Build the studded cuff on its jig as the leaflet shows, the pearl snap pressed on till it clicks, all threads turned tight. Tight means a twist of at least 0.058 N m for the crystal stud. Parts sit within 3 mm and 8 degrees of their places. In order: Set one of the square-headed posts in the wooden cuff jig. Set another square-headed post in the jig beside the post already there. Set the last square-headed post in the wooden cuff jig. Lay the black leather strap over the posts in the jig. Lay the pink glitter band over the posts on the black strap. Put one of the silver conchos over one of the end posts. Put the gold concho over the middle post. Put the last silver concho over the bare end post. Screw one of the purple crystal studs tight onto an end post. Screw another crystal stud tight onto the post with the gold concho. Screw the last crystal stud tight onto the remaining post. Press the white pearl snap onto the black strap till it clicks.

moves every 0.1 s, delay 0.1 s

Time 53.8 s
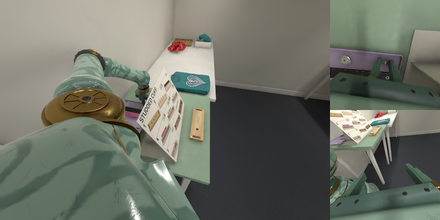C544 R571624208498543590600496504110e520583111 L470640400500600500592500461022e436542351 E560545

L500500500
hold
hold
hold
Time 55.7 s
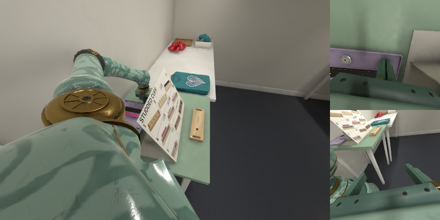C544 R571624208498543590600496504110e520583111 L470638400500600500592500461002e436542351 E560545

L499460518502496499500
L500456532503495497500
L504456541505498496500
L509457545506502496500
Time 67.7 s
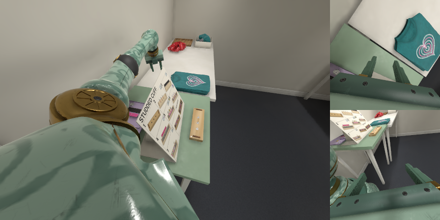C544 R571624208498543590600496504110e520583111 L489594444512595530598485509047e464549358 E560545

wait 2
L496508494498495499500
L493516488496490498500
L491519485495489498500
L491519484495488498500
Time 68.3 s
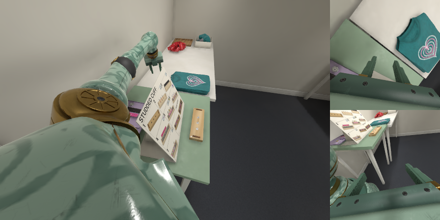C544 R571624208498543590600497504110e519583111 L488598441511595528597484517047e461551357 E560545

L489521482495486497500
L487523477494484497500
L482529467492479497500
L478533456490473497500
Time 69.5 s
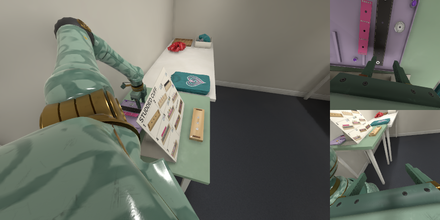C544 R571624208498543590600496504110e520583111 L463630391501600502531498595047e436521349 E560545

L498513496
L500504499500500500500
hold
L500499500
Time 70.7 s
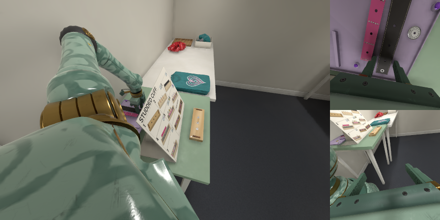C544 R571624208498543590600496504110e520583111 L460637388500600500527500596047e435526350 E560545

L499505500
L500505500
L500505500
L500500500
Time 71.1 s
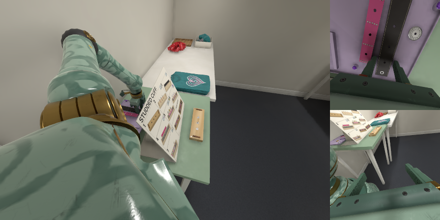C544 R571624208498543590600496504110e520583111 L460639389500600500527500596047e435528350 E560545

hold
hold
hold
hold
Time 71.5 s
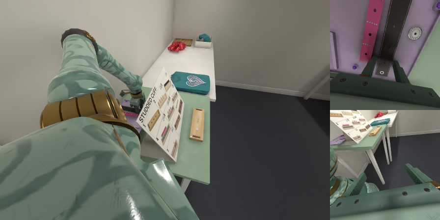C544 R571624208498543590600496504110e520583111 L460639388500600500527500596047e435528350 E560545

hold
L500500500500500500460
L500500500500500500460
L500500500500500500460
L500500500500500500490
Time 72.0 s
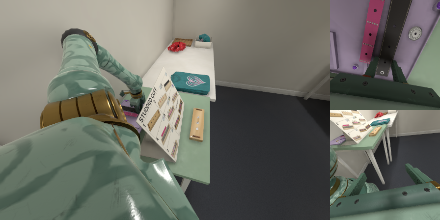C544 R571624208498543590600496504110e520583111 L460639388500600500527500596037e435528350 E560545

L500500500500500500490
L500500500500500500490
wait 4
L500490500
L501481502500501500500
L506479512502505499500
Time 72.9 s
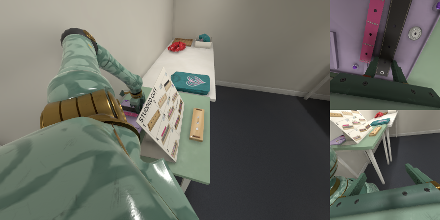C544 R571624207498543590600496504110e520583111 L460638388500600500527500596037e435526350 E560545

L511481524504510498500
L518482538505514498500
L523483548506517499500
L525482553508519499500
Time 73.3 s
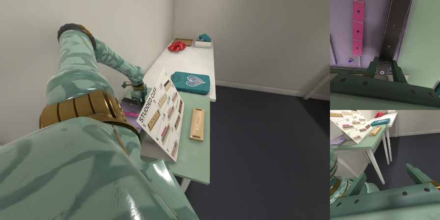C544 R571624208498543590600496504110e520583111 L465629398502600504540495591037e435526350 E560545

L525479554510519499500
L523474553510520499500
L521470551511520500500
L520465546511519501500
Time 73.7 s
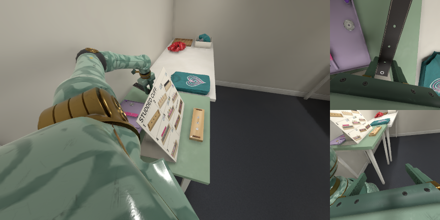C544 R571624208498543590600496504110e520583111 L476620421507599514565485575037e439545352 E560545

L519461543511519502500
L515462534510517503500
L512466525509515502500
L507471517507511502500
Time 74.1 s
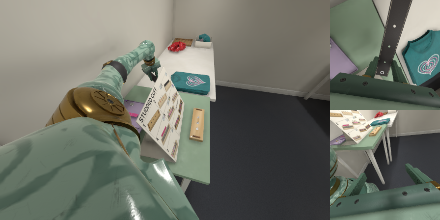C544 R571624207498543590600496504110e520583111 L484605438512596524583477551037e455553355 E560545

L504475512506508502500
L504477510505507502500
L504478509504507501500
L504479508504507501500
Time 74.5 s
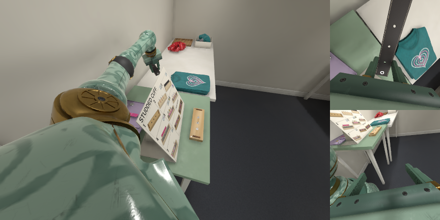C544 R571624208498543590600496504110e520583111 L487593443513594531590476536037e461549357 E560545

L503481507504507501500
L501488504503504501500
hold
hold
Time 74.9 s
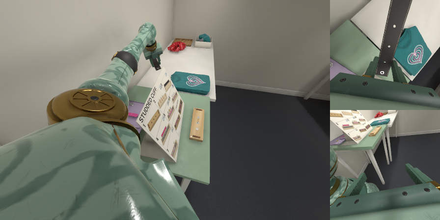C544 R571624208498543590600496504110e520583111 L488586446515593534593475527037e464546358 E560545

L500499500
L500499500
hold
hold
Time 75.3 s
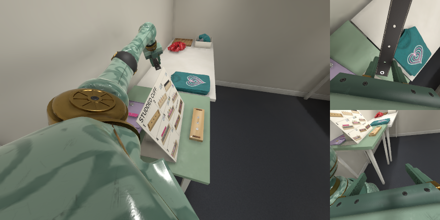C544 R571624208498543590600496504110e520583111 L488586446515593534593475527037e464546358 E560545

L501499500
L504498500500501500500
L507497499499502500500
L512495499499502501500
L517494498499503502500
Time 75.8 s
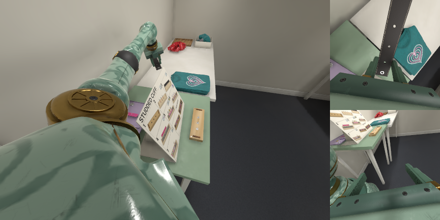C544 R571624208498543590600496504110e520583111 L490585446516593533594475525037e466545358 E560545

L524493496499505502500
L534491493498508502500e526483500
L551491486497512503500e534481499
L566493476497517505500e531490496
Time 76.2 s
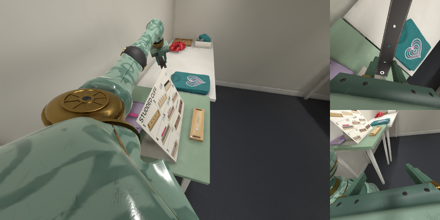C544 R571624208498543590600496504110e520583111 L501583444516594530596478518037e475540358 E560545

L570502466497519505500e518505498
L562511459497518505500e504513500
L552518454497517504500e494513501
L545524450496517504500e492508500
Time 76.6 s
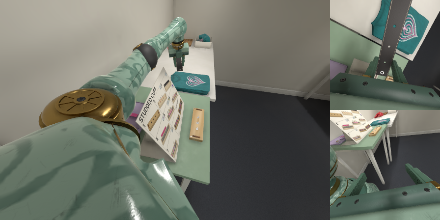C544 R571624208498543590600497504110e520583111 L529583431514596523599487494037e483541357 E560545

L539529445496517504500e492507501
L531533443497516505500e490507500
L522535442498515505500e490503501
L514536441498514504500e489501501
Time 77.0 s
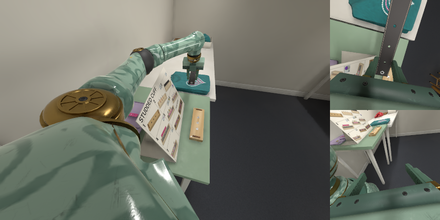C544 R571624208498543590600497504110e520583111 L546595408512598517595494470037e479544358 E560545

L507535442498513504500e490501501
L500534444498511504500e492501501
L495531449499509503500e492500501
L491527454499508503500e491501500
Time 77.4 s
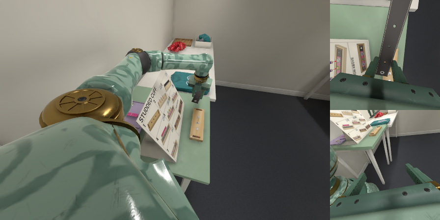C544 R571624208498543590600497504110e520583111 L549610384508599514588500452037e475544358 E560545

L489523460499507503500e494500500
L489519467499505502500e495499500
L490514474499504502500e496500500
L492509482e498500500
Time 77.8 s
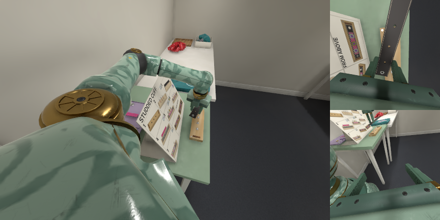C544 R571624208498543590600496504110e520583111 L545621367505599513583503444037e473544358 E560545

L496505490500501501500
hold
L499500499
hold
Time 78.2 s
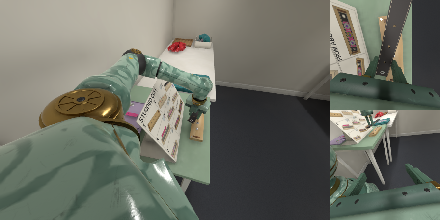C544 R571624208498543590600496504110e520583111 L543624362504599513581504442037e473544358 E560545

hold
L507495494497494500500
L513492486495487500500
L512501476493481501500
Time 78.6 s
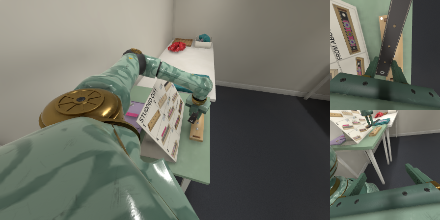C544 R571624208498543590600496504110e520583111 L544623361504599511583503445037e474544358 E560545

L507513470492478501500
L502520476494483501500
L499521486496490501500
L498513494
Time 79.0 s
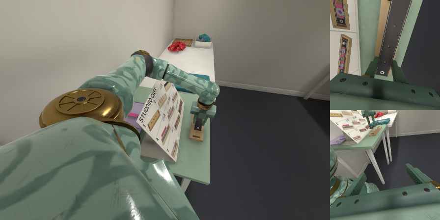C544 R571624208498543590600496504110e520583111 L547627350500600502595500469037e480546357 E560545

L499504498
hold
hold
L500501500
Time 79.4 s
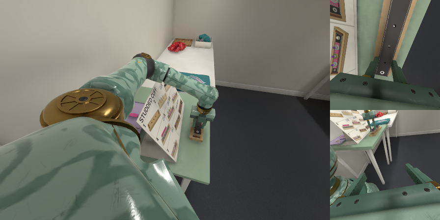C544 R571624208498543590600496504110e520583111 L547631349500600500596500473037e480548357 E560545

L500502500
L500504500
L500504500
L499505500
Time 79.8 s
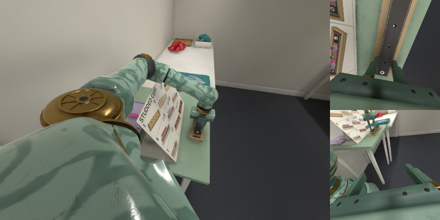C544 R571624208498543590600496504110e520583111 L547632348500600500596500473037e481548357 E560545

L499505500
L500505500
L500504500
L500504500
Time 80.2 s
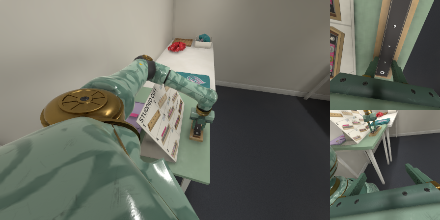C544 R571624208498543590600496504110e520583111 L547634349500600500596500473037e481549357 E560545

L500504500
L500505500
L500505500
L500500500
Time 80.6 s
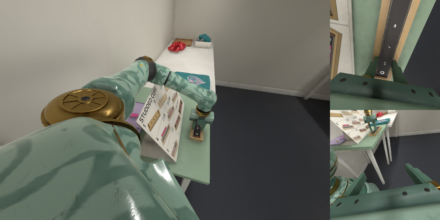C544 R571624208498543590600496504110e520583111 L547636349500600500596500473037e482550357 E560545

hold
hold
hold
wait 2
L499500500500500500510
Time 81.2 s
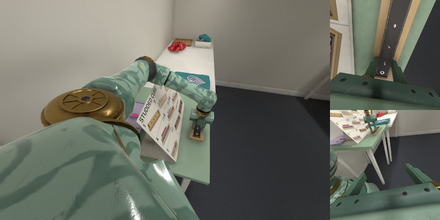C544 R571624208498543590600496504110e520583111 L547636349500600500596500473037e482550356 E560545

L499500500500500500508
L499499500
L500492500
L500482500500501499492
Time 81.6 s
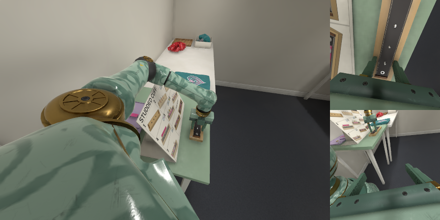C544 R571624208498543590600496504110e520583111 L547636349500600500596500473045e482550356 E560545

L503476507502502499500
L507476518505503498500
L506486525508505497500
L500498529511506497500
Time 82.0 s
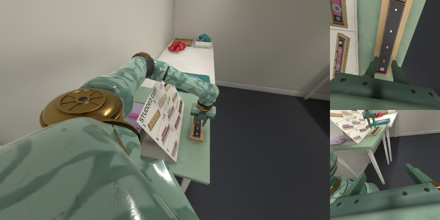C544 R571624208498543590600496504110e520583111 L548627352502600503595499470037e480547357 E560545

L497503521509504498500
L498501509504502499497
hold
hold
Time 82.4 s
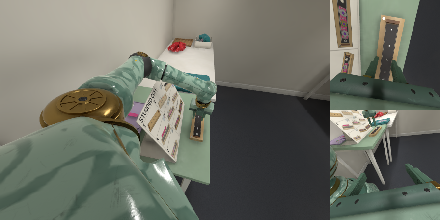C544 R571624208498543590600496504110e520583111 L548627361505599514593500464034e478547357 E560545

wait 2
L500499501
L502496507501500499500
L507488522504500498500
L511477540506499496500
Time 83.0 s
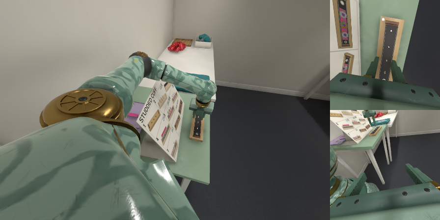C544 R571624208498543590600496504110e520583111 L549626362506599515593500464034e477547358 E560545

L511465558509498495500e495500500
L505455574511496494500e493501500
L494447586511494494500e494497501
L479441591511493495500e493496501
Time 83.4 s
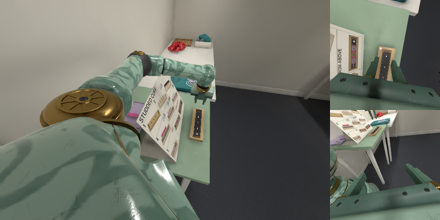C544 R571624208498543590600497504110e520583111 L553612386512596526594497467034e476546358 E560545

L461442590510492497500e492496501
L443447583507490498500e490497500
L429457571504490498500e487496501
L422470557501490499500e487496500
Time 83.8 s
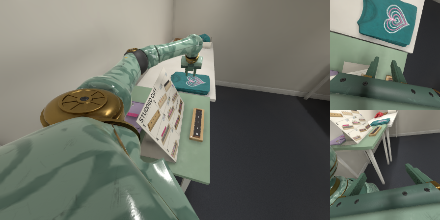C544 R571624208498543590600496504110e520583111 L539588423513591539597495478034e474544358 E560545

L422483541498492499500e489498501
L429494526495494499500e490497500
L438501515494495499500e491497500
L453505507495497499500e493499500
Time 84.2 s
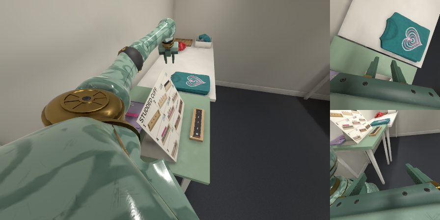C544 R571624208498543590600496504110e520583111 L507580442511592537599492489034e469542358 E560545

L469505502496498499500
L483503500
L494501500
hold
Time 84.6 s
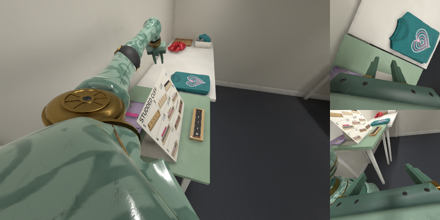C544 R571624208498543590600496504110e520583111 L493582444512594531599490493034e467542358 E560545

hold
L496508497498496499500
L491517494497492498500
L488521493496490498500
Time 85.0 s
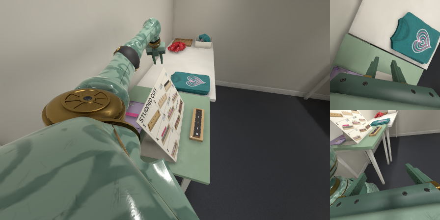C544 R571624208498543590600496504110e520583111 L492583444511595530599489495034e466542358 E560545

L488521493496490497500
L489521493496491497500
L488521492496491497500
L486524488495488497500
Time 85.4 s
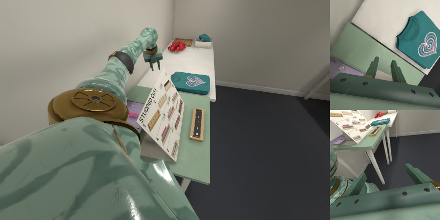C544 R571624208498543590600496504110e520583111 L487593441511596527598486511034e460547357 E560545

L481528481494484497500
L475534471493480496500
L471537462491477495500
L470535455490475495500
